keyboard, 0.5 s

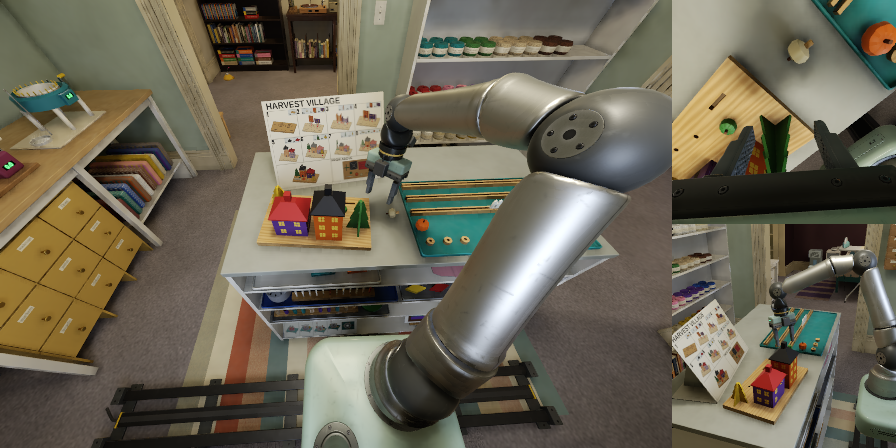R 129 464 482, -11 98 -18, 75 -4 -66, 64. Base. Head -2 51. Camera 590, 0 78 62, 100 0 0

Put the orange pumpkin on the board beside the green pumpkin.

> d88 f8 s23 i5 e19 l5
